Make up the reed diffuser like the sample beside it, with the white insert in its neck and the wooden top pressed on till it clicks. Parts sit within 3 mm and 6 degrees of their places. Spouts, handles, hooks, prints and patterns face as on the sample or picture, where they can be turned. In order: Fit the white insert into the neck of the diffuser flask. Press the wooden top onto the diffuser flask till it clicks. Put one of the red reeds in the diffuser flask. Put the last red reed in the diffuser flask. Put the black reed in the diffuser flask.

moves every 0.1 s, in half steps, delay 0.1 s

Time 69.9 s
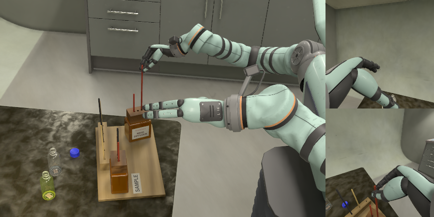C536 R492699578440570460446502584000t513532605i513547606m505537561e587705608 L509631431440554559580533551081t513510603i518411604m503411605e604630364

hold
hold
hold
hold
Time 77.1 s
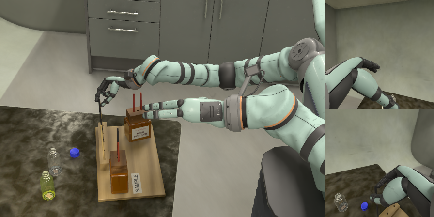C536 R459717557446573458438498578009t513524604i512555606m505537562e563709587 L509631431440554559580533551081t513510603i518411604m503411605e604630364

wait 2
R503496501t500504500i501493499
hold
Rt500504500i501494500
Rt500504500
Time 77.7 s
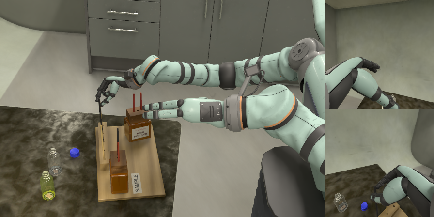C536 R459717557446573458438498578004t513527604i513550605m505537562e563709587 L509631431440554559580533551081t513510603i518411604m503411605e604630364

Rt500504500
Rt500501500i500498499
Ri500497499m500500499
Rt500501500i500499500m500499500
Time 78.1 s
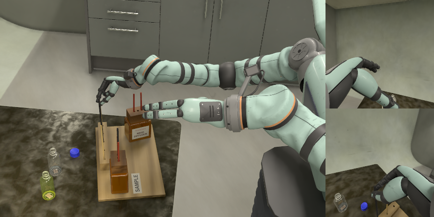C536 R459717557446573458438498578000t513530604i514547605m505537562e563709587 L509631431440554559580533551081t513510603i518411604m503411605e604630364

Ri500499500m500500499
hold
Ri500498500m500500499
Rm500500499
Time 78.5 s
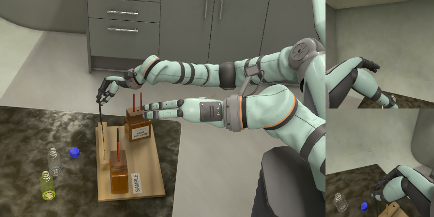C536 R459717557446573458438498578000t513530604i514546605m505537561e563709587 L509631431440554559580533551081t513510603i518411604m503411605e604630364

Rt500502499
Ri500498499
hold
R501492502t500501500
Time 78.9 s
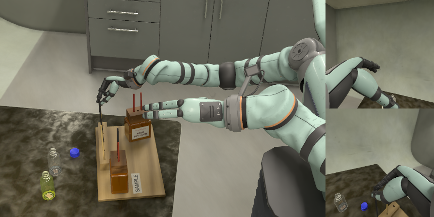C536 R459717557446573458438498578000t513531604i514546606m505537561e563709587 L509631431440554559580533551081t513510603i518411604m503411605e604630364

R503486501t500502500
R503476501
R502466499
R502462499
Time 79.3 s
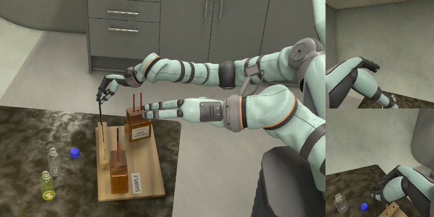C536 R459714557446573458438498578000t513531604i514546605m505537561e561707587 L509631431440554559580533551081t513510603i518411604m503411605e604630364

R502464499
R509464499
R519464497
R534462496498502501500
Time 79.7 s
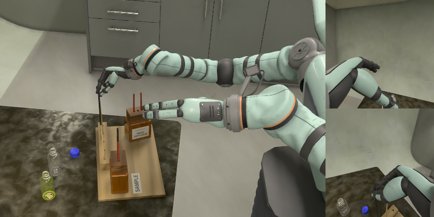C536 R460706556445573458438498578000t513531605i514546605m505537561e560706587 L509631431440554559580533551081t513510603i518411604m503411605e604630364

R547458497498504501500e509498513
R557454502498506501500t500501500e513498520
R566450511497506502500
R568452522497506502500
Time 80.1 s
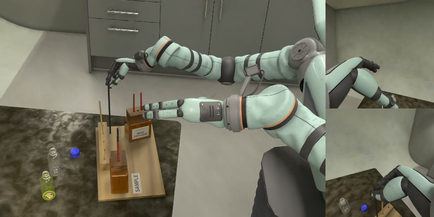C536 R471698556443572459441499580000t513530605i514546605m505537561e564706591 L509631431440554560580533551081t513510603i518411604m503411605e604630364

R566454533498504501500i500499500
R560460542497504499500
R549468547497506499500
R539476546498504501500m500500501
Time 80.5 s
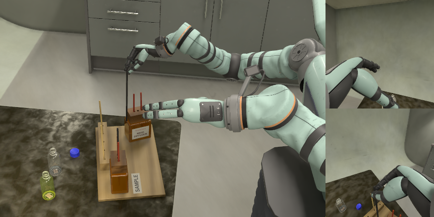C536 R484688564441570460444500583000t513530605i514546606m505537561e570705598 L509631431440554560580533551081t513510603i518411604m503411605e604630364

R531484542498502501500
R524492535
R515500526500502500500
R510504518
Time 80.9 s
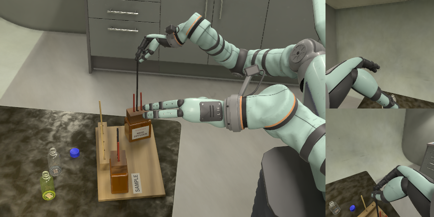C536 R489686572440569460445500583000t513530605i514546606m505537561e575705602 L509631431440554559580533551081t513510603i518411604m503411605e604630364

R505506511
R503504505
hold
R503500501
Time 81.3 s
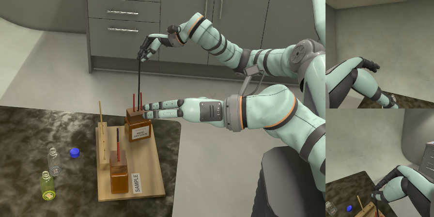C536 R490688574439569461446500584000t513530605i514546606m505537561e578706603 L509631431440554559580533551081t513510603i518411604m503411605e604630364

hold
hold
hold
hold
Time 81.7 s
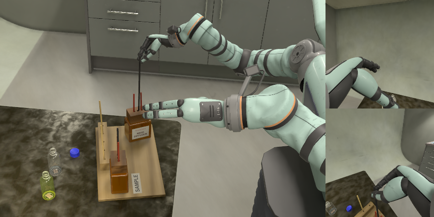C536 R490688574439569461446500584000t513530605i514546606m505537561e578706603 L509631431440554559580533551081t513510603i518411604m503411605e604630364

hold
R502496499
hold
R502498499
